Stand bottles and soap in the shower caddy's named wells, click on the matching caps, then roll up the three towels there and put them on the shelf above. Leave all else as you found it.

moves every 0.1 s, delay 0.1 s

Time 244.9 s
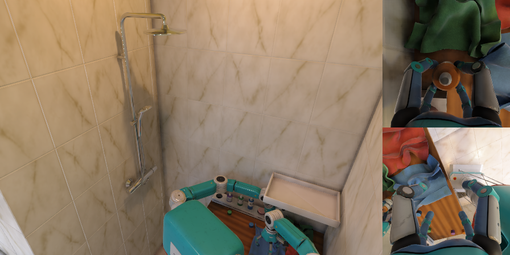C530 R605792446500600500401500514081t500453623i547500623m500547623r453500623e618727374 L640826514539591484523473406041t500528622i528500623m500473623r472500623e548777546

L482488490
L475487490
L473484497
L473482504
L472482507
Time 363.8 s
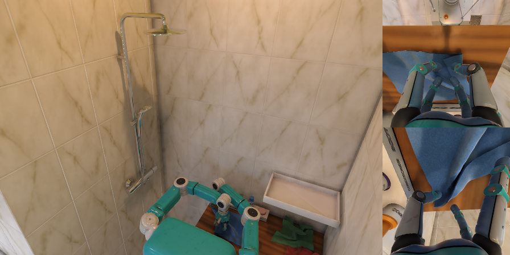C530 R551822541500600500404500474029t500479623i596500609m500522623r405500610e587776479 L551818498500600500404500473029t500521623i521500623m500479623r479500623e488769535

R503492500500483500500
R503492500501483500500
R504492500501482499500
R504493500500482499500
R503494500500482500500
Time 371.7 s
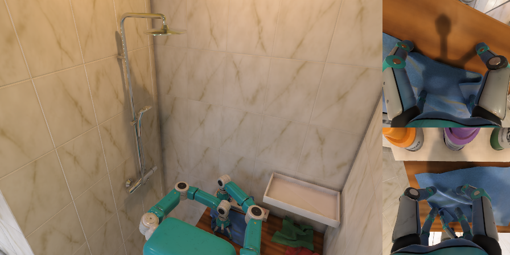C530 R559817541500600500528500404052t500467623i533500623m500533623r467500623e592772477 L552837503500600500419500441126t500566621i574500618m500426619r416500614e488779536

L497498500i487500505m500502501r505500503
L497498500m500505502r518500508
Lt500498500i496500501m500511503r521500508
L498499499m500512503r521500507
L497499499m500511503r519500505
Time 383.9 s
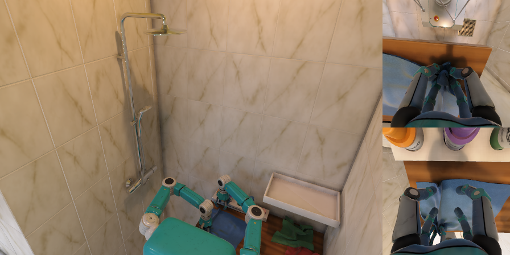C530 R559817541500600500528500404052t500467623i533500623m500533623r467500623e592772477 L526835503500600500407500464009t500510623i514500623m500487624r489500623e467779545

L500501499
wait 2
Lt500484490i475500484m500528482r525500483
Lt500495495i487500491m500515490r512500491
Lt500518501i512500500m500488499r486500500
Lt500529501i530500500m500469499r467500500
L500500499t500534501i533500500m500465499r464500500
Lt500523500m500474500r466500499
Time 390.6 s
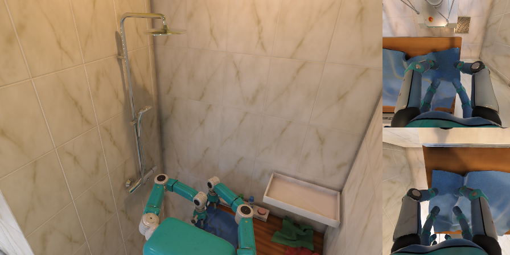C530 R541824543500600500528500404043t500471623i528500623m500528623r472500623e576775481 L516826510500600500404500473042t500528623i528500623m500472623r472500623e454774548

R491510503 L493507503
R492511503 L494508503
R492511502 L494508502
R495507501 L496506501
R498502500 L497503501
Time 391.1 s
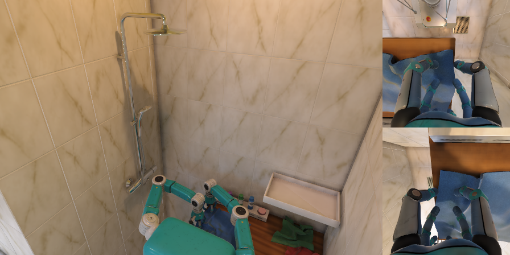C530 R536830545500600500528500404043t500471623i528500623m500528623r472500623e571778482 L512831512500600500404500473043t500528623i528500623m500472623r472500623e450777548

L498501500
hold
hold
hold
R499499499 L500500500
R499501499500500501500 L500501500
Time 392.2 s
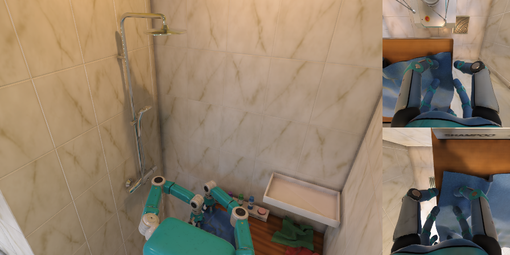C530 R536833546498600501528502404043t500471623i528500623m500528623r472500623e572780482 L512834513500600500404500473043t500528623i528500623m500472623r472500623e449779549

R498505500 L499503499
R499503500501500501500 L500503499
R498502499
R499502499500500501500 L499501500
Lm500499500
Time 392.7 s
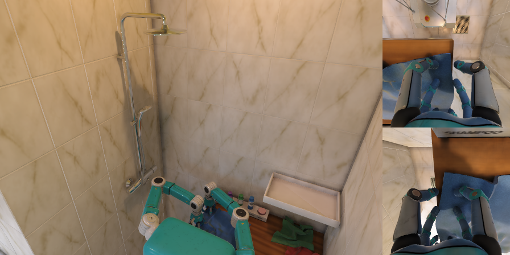C530 R535835546496600503527504404043t500471623i528500623m500528623r472500623e573781482 L512836513500600500404500473042t500528623i528500623m500472623r472500623e449780549

hold
Li501500501
Rt500504500i497500501m500496500r505500500 Lt500496500i497500501m500503500r504500500
Rt500505500i496500501m500495500 Lt500495500i496500500m500504500r505500500
Rt500505500i496500500m500495500r506500500 Lt500495500i495500500m500504500r505500500
Rt500505500i495500500m500495500r506500500 L499500500t500495500i495500500m500504500r505500500
Rt500505500i495500500m500495500r506500500 Lt500495500i496500500m500504500r505500500
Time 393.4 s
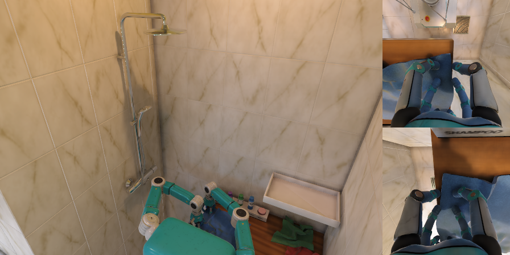C530 R535835546495600502527504404032t500478623i524500623m500523623r478500624e573781482 L512836513500600500404500473032t500522623i524500623m500476623r478500623e449780549

Rt500505500m500495500r506500499 Lt500495500i496500500m500504500r505500500
Rt500505500i496500500m500495500r506500499 Lt500495500i496500500m500505500r505500500
Rt500505500i496500500m500495500r506500500 Lt500495500i496500500m500505500r505500500
Rt500505500i496500500m500495500r505500500 Lt500495500i496500501m500506500r506500500
Rt500505500i496500501m500494500r505500500 Lt500495500i496500501m500506500r506500500
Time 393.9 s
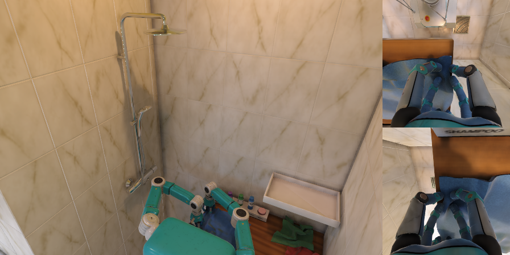C530 R535835546495600502527504404021t500485623i519500623m500519623r485500624e573782482 L512835513500600500404500473022t500515623i519500623m500480624r484500624e449780549

Rt500505500i496500501m500494500r506500500 Lt500495500i495500500m500506500r506500500
Rt500505500i495500500m500494500r506500500 Lt500495500i494500500m500507500r506500500
R499502500t500506500i494500500m500493500r506500500 Lt500494499i494500499m500507499r506500499
Rt500506499i494500499m500493499r507500499 Lt500494500i494500500m500508499r507500500
Rt500506499i498500499m500497499r507500499 Lt500494499i494500499m500509498r507500499
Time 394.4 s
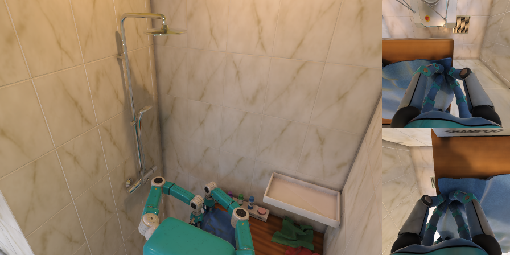C530 R535835546495600502527504404009t500492624i516500624m500515625r491500625e573781482 L512835513500600500404500473009t500508624i515500624m500485625r491500625e449780549

Rt500506499r509500501 Lt500494499i498500499m500504498r508500500
Rt500506500r508500501 Lt500493499r509500500
Rt500506499r503500496 Lt500494499m500503498r510500499
Ri497500499m500495498r506500495 Lt500496498i495500498m500508497r511500497
Rt500508495i488500495m500486494r519500492 Lt500489493i485500493m500518491r520500490
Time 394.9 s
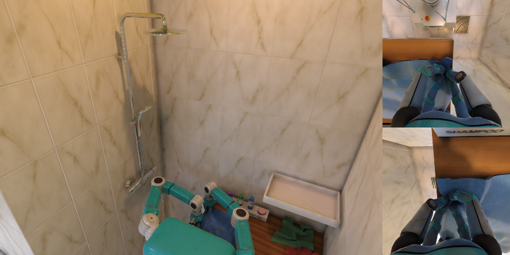C530 R535835546495600502527504404006t500496624i516500624m500515625r492500626e573781482 L512835513500600500404500473007t500505625i513500623m500485625r494500628e449779549

Rt500514491i480500490m500477488r528500487 Lt500483488i478500487m500526485r529500482
Rt500517487i475500485m500473483r535500480 Lt500482488i479500487m500528483r532500479
Rt500517488r535500478
hold
Ri480500488
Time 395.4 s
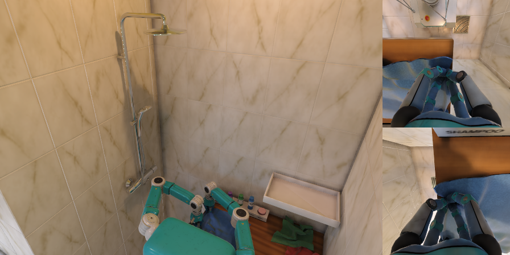C530 R535835546495600503527504404002t500498623i510500622m500514624r494500628e573781482 L512835513500600500404500473004t500504624i506500621m500486624r495500627e449779549

Lt500483488
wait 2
R500501500 L499501499
R501499500500500500500 L500499499500500501500
R501497499501500501500 L500496499501500502500
R502494499502500502500 L500494498501500502500
R502492499501500502500 L501492498501500502500
R501491499501500502500i482500488 L501491498501500502500
R501491499501500502500 L500491498501500502500
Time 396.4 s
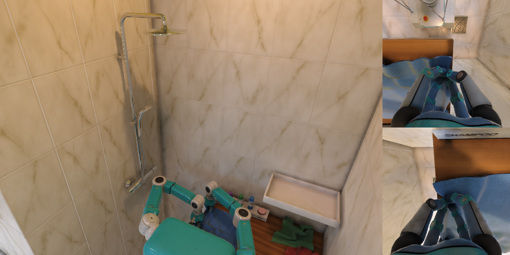C530 R535833546492600504527506404002t500498623i506500620m500514624r494500628e576781481 L512833513497600502404498472004t500504624i506500621m500486624r495500627e452777548

R501492499501500502500i485500490 L500492498501500502500
R501493499501500502500 L500493498501500502500
R501495499 L500495498
R501497500
R500498500 L500498499
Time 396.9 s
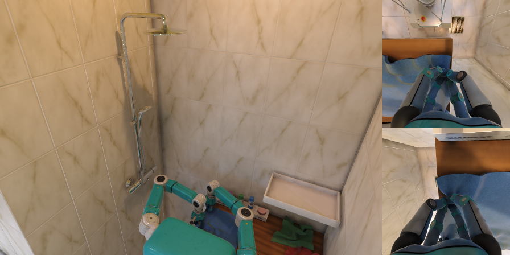C530 R536830546489599506527508404002t500498623i507500620m500514624r494500628e579780481 L512830512494600503404495472004t500504624i506500621m500486624r494500627e454775548

hold
hold
R503498498502500502500 L502498498501500502500
R505497496503500504500 L505497496503500505500
R510495494503500507500 L509496493504500508500
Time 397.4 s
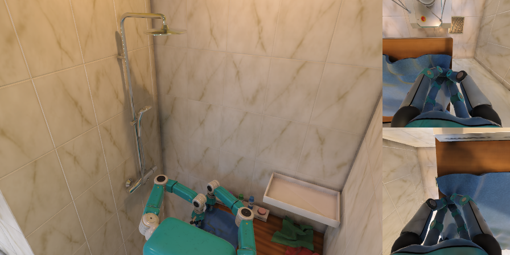C530 R537829545488599507527510404002t500498623i507500620m500513624r494500628e583781480 L513829512492600504404494472004t500504624i506500621m500486624r494500627e458774548

R511493493504500509500 L511495492505500509500e533488492
R510495493504500508500 L510495493505500508500e529487492
R507496494503500505500 L507496495504500506500e521488493
R503497497 L503498497
R500497499501500501500
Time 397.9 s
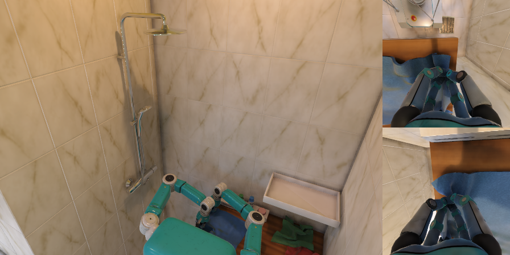C530 R541827542476596513525519405002t500498623i507500620m500513624r494500628e594783476 L518828509479597512406483471004t500504624i506500621m500486624r494500627e470769544

hold
R501499500
hold
R502499498501500502500 L501499498501500502500e507497497
R505500497502500505500 L504500496502500505500e516492493
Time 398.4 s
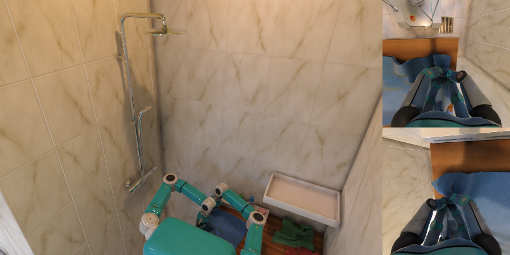C530 R541827542475596514525520405002t500498623i507500620m500513624r494500628e596784476 L518828509479597512406483471004t500504624i506500621m500486624r494500627e471769544

R509500495504500508500 L508501494504500509500e527486488
R511501493506500510500 L510501493506500511500e532482483
R511503493506500511500 L511503492507500511500e535483479
R511505494506500511500 L511505493506500511500e534486477
R510506495505500510500 L510507494506500511500e532492477
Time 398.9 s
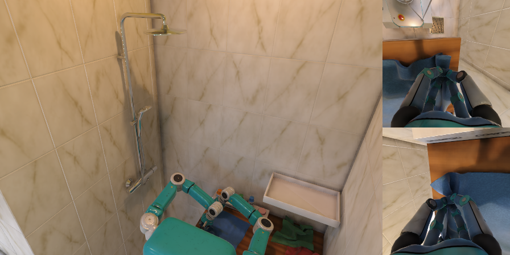C530 R546829540460589522521532407002t500498623i507500620m500513624r494500628e608792468 L522829507462590521410470469003t500504624i506500621m500487624r494500628e487760534

R509508495505500509500 L509509494505500510500e528498479
R506506496504500507500 L506507495504500507500e521502484
R505505497502500504500 L504505496503500505500e514500488
R502501498501500502500
hold
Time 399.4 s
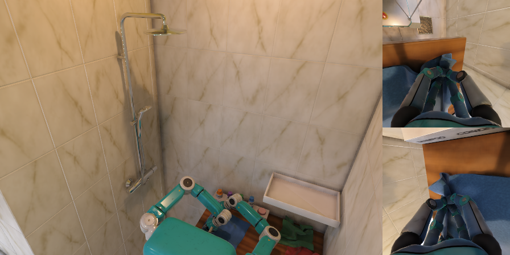C530 R549833538450582528516540410002t500498623i507500620m500513624r494500628e613799462 L526833505450582528415460466003t500504624i506500621m500487624r494500628e497760526

hold
L499500499
hold
Rt500515490i485500490m500475485r534500479 Lt500483489i483500489m500526484
Rt500509493i490500493m500481489r525500485 Lt500489492i489500492m500520488r523500485
Rt500497498i500500499m500492496r505500495 Lt500501497i500500499m500508495r503500495
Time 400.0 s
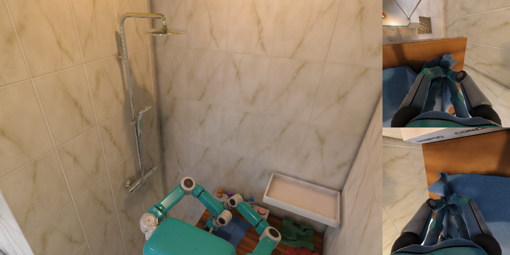C530 R549833538449582528516541410002t500498623i507500620m500513624r493500628e613799462 L526833505450582528415460466004t500504624i506500621m500487624r494500628e497760526

Rt500489500i507500502m500500499r492500497 Lt500510499i508500502m500500499r492500496
Rt500489500i507500503m500501499r491500494 Lt500510500i509500503m500499499r488500497
Rt500491501i507500503r490500493 Li509500504r491500496
Ri506500503r492500495 Lr493500497
Ri502500501r497500499 Li501500500r499500499
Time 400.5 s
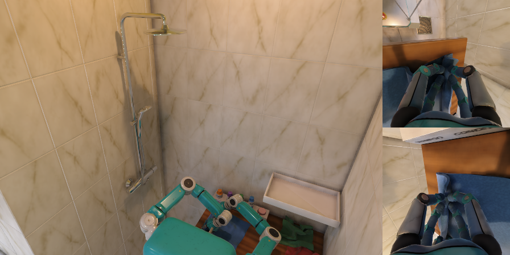C530 R549833538450582528516541410016t500486623i515500623m500515623r484500621e613799462 L526833505450582528415460466016t500514623i515500624m500485623r484500622e497760526

Rr500500502 Lr501500501
Ri499500500r502500503
hold
hold
hold
R500495499499500497500t500495501i505500500m500505501r496500500 L501494499499500498500t500505500i505500500m500495500r496500500
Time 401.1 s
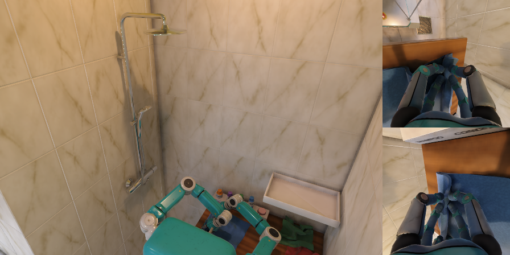C530 R549833538450582528516541410016t500485623i515500623m500515623r485500623e613799462 L526833505450582528415460466016t500515623i515500623m500485623r485500623e497760526

R501490499497500494500t500487501i513500500m500513501r487500500 L501489499497500494500t500513500i513500500m500487500r487500500
R500484499495500491500t500480500i521500500m500521500r479500500 L500484499495500490500t500520500i521500500m500479500r479500500
R500482499494500488500t500480500i521500500m500521500r479500500 L500481499494500488500t500520500i521500500m500479500r479500500
R498485499493500486500 L499484499493500487500
R497491500492500486500 L497491500493500487500m500492500
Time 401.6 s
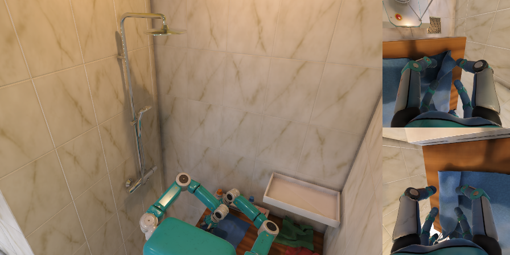C530 R550826538465592520522528407061t500462624i537500624m500537624r463500624e609788468 L526826504465592520409472469061t500538623i537500623m500463623r464500623e488755532

R496495501492500486500 L496495502493500487500i503500500
R495496502493500486500 L496496502492500486500
R495496502493500486500 L495496502492500486500
R495497502493500486500 L494496502493500487500
R494497502493500486500 L495496502493500487500
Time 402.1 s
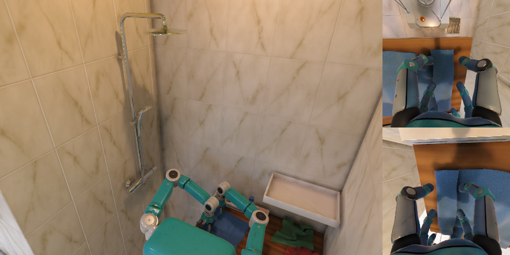C530 R548825539492600504527506404066t500460624i540500623m500540623r460500623e595778477 L525825505492600505404493472066t500540623i539500623m500460623r461500623e472756541

R495497502494500487500 L495497502493500487500
R496497502495500489500 L495497502494500489500
R497498501496500492500 L497497501496501493500
L499498499498501496500
hold
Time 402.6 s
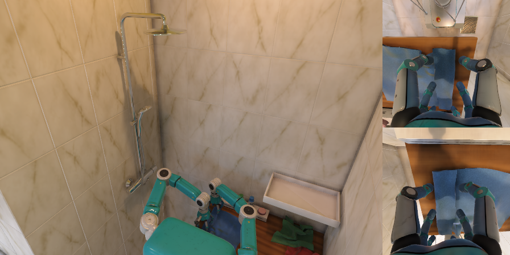C530 R547824539506600496527495404066t500460624i540500623m500540623r460500623e582774480 L523824506506600497404505473066t500540623i539500623m500460623r461500623e460759545

hold
hold
R498501500t500505500i495500500m500496500r504500500 L498501500t500496500i496500500m500504500r504500500
R497504500500500499500t500506500m500495500r505500500 L498504501499500499500t500495500i495500500m500505500r505500500
R495508501499500498500t500506500i494500500m500495500r505500500 L497508502498499497500t500495500r505500500e490504503
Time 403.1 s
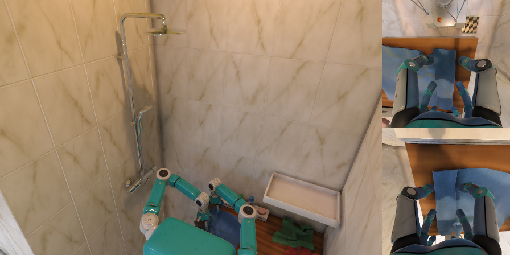C530 R546826540507600496527495404058t500465624i536500624m500537623r463500623e581775481 L523826506508600495404506473059t500536623i536500623m500464623r464500623e459760545

R494510503499500498500t500506500i494500500m500495500r505500500 L496511503498500495500t500495500i495500500m500505500r505500500
R493511503499500498500t500502500i498500500m500497500r503500500 L496512502498500495500t500495500i495500500m500505500r505500500
R494512502499500498500t500506498i492500498m500492498r508500498 L496512502498500496500t500499500i499500500m500501500r501500500
R495512501499500498500t500501500i498500500m500497500r503500500 L498512501498500497500t500495498i493500498m500507498r508500498
R497512500t500501500 L499512500t500499500i498500500m500502500r502500500
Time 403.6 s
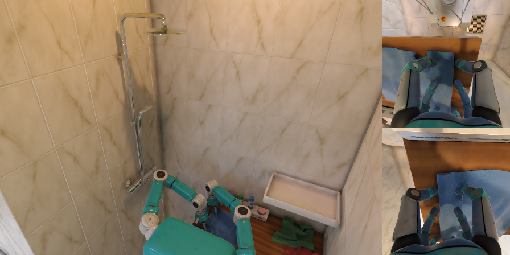C530 R544832541510599494527491404046t500471623i529500623m500530623r470500623e574778482 L522832507515599492405512472050t500531623i532500623m500468623r469500623e453765547

R499510500 L500510499t500495499i494500499m500506499r507500499
R500506499 L501506499t500491498i488500497m500512497r512500497
R500502499 L500502499t500501501i502500501m500499501r498500501
R500501499 Lt500504501
Li508500503m500493502
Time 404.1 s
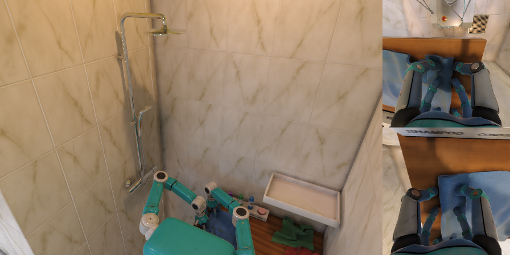C530 R544835541510599494527491404047t500470623i530500623m500530623r469500623e574779482 L522835507515599492405512472040t500527622i527500622m500473622r473500623e453767547

Lt500504501i506500502m500495501
Li505500501m500496501r497500500
Lt500503501
Rt500505500i496500500m500496500r505500500 Lt500497500i496500500m500503500r503500500
Ri495500500m500495500r506500500 Lt500496500m500505500
Rt500506500i495500500m500495500 Lt500496500i494500500m500505500r504500500
Rt500506500i495500500m500495500r506500500 Lt500496500i494500499m500505500r505500500
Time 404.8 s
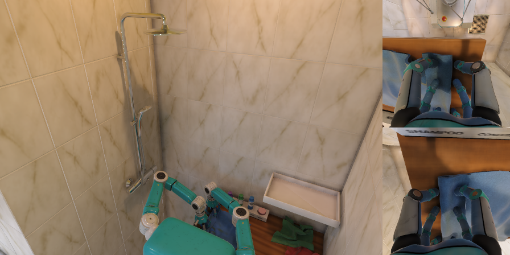C530 R544835541511599494527491404040t500475623i527500623m500528623r474500623e574779482 L522835507515599492405512472040t500526623i528500624m500472623r473500623e453767548

Rt500506500i495500500m500494500r506500500 Lt500496500i494500499m500506499r505500500
Rt500506500i495500500r506500500 Lt500496500i494500499r505500500
Rt500506500i494500500m500493500r506500500 Lt500496500i495500500m500506500r505500500
Rt500506500i494500500r506500500 Lt500496500i495500500r505500500
Rt500506500i494500500m500497499r506500500 Lt500495500i495500500m500505500r505500500
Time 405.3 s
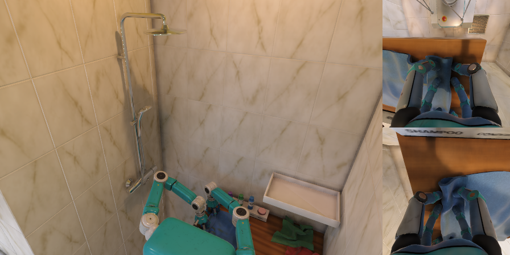C530 R544835541511599494527491404029t500483623i524500624m500526624r481500624e574779482 L522835507515599492405512472031t500521623i523500623m500476624r479500623e453767547

Rt500506499i493500499r506500499 Lt500495500i494500500m500507499r505500500
Rt500506499i493500499r506500499 Lt500495500i494500499m500508499r505500500
Rt500505500i493500499r506500499 Lt500495500i493500499m500508499r506500500
Rt500505500i498500499r506500499 Lt500495500i493500499m500503499r507500499
Rt500506499r507500499 Lt500495500i494500499r507500499
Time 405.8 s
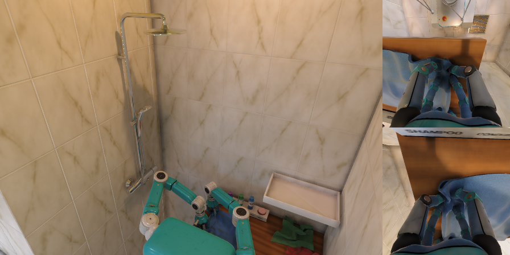C530 R544835541511599494526491404023t500490624i520500624m500526624r486500624e574779482 L522835507515598492405512472022t500514623i518500624m500479625r484500624e453767547

Rt500507499r507500499 L499501500500500500500t500494500i493500499r508500499
Rt500506499m500498499r507500499 Lt500494499i493500499r508500499
Rt500506499i499500500r507500499 Lt500493499i498500499r508500499
Rt500506499r508500501 Lt500495499r509500498
Rt500506499m500499500r509500501 Lt500493496i490500496m500510496r511500494
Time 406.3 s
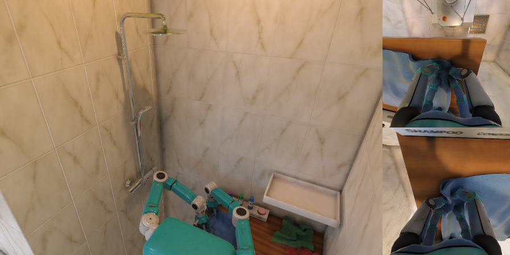C530 R544835541511599494526491404017t500495624i520500623m500527624r492500625e574779482 L522835507516598491405513472019t500511625i516500624m500478625r488500626e453767548

Rt500504498i498500499m500497499r510500498 Lt500487492i481500491m500520491r520500488
Rt500511493i488500495m500487495r516500490 L500501499t500481488i474500485m500527486r527500482
Rt500517489i480500490m500478491r525500483 Li474500485m500526486r526500482
Rt500521486i476500487m500475488r530500478
Rm500481491r530500479
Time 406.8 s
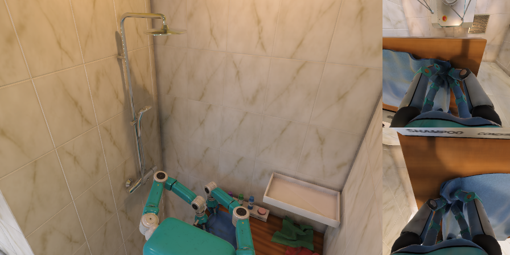C530 R543835541510599494527491404008t500496624i516500622m500518621r494500626e574779482 L522835507515598492405513472013t500509624i513500623m500482623r491500624e453767548

R501501500m500485492
L499500499
hold
R501500500
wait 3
R501499500
hold
hold
L499500499
R500498501
hold
hold
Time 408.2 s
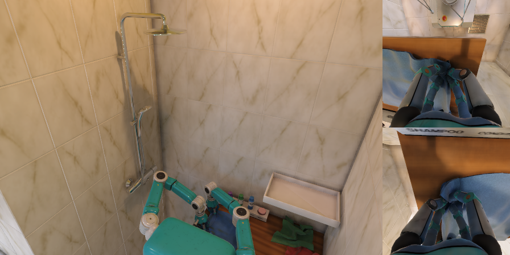C530 R543835541510599494527491404006t500496624i515500622m500516620r494500626e574779482 L522835508515598492405513472012t500508624i513500623m500483623r492500624e453767548

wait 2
R502496500501500501500 L499497498501500502500
R502493500502500502500 L500494497502500504500
R503489500503500504500 L501490497503500506500
R504486500503500505500 L501487496504500507500r523500484
R505485499503500506500 L502485495505500508500r519500487
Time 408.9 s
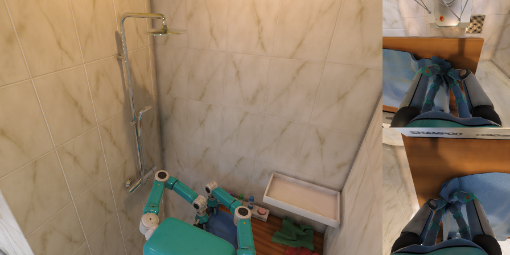C530 R544832541506600497527495404006t500496624i515500622m500516620r494500626e579778481 L522832508509599495404507472011t500508623i513500623m500484623r497500621e458763546

R506485499504500507500 L503485494505500509500
R508487498505501509500 L504487494505500511500
R510489497506501511500 L506489493506500512500
R511490496507500511500e534509489 L508491491506500512500
R511491496506500511500i480500489 L508492491506501511500
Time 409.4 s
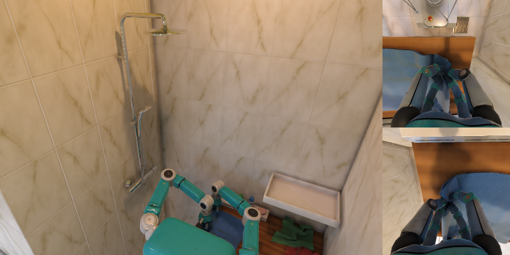C530 R547826539488599506527509404006t500496624i515500622m500515620r494500626e594779477 L525826506489599506404491472010t500508623i513500623m500484623r497500621e472757541

R509493497505500509500 L506494492505501509500
R507494498504500506500 L504495494503500507500
R504495499502501503500 L502497496502500504500
hold
R502498501
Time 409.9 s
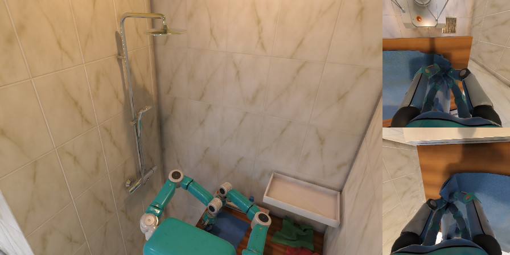C530 R549824538479597511525517405005t500496624i515500622m500515620r494500626e601781474 L527824504479597512406483472010t500507623i513500623m500484623r497500621e480755537

hold
hold
R502498501501500500500 Le501505501
Le500513504
Le500518505
R503498499501500502500 L501499496501500502500
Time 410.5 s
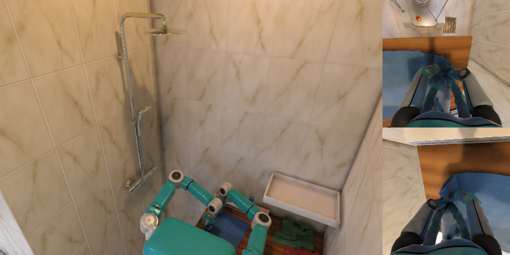C530 R549824538479597512525517405005t500496624i515500622m500515620r494500626e601781473 L527824504479597512406483472010t500507623i513500623m500484623r497500621e480759538

R506499498502500504500 L503499495502500504500
R510499495504501507500 L508500494504500507500e521496487
R512499493506501509500 L511501492505500510500e528497482
R513500493506500510500 L512502492505500511500r519500486e531500479
R513502493506500511500 L512503492505500511500e530499477
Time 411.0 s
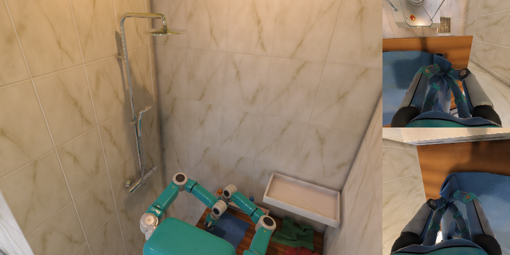C530 R553825536468593518523526406005t500496624i515500621m500515620r494500626e611787467 L531825502468593518408474470010t500508623i513500623m500484623r497500622e491759531

R511505494506500510500 L510506493505500509500e526498478
R511507494505500508500m500487493 L510507493505500508500e523503480
R510507495504500507500 L509508493504500507500
R510507495504500507500 L508509493504500507500
R508506496503500506500 L506508494503500506500
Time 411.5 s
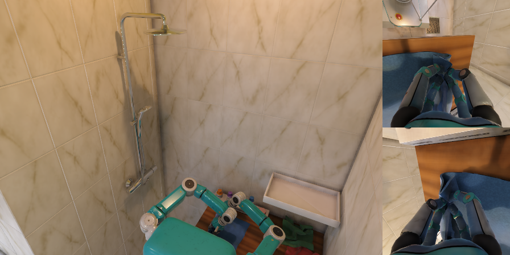C530 R558829533454585525518537409005t500496624i515500621m500515619r494500626e619796458 L536829500454585525413463467010t500508623i513500623m500484623r496500622e503762521

R506504498503501504500 L504505495502501504500
R503501499 L502502497501501502500
R502500500501500501500
hold
hold
